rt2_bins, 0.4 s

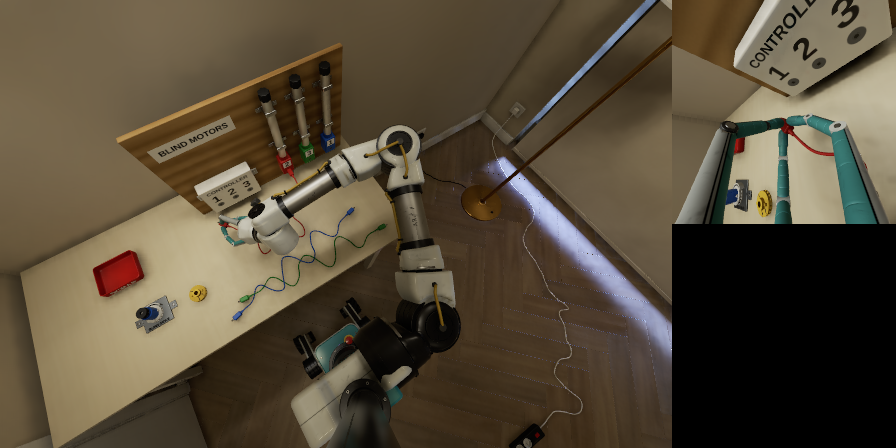R 640 93 97, 70 45 -55, -46 -30 -83, 8, tips 0 -6 199, 10 5 199, -13 6 199. Camera 175 -38 914, 30 -20 -93, -56 -83 0

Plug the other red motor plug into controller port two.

0 128 96 128 131 126 50 255 128 128 128 128 128 128 128 128 128
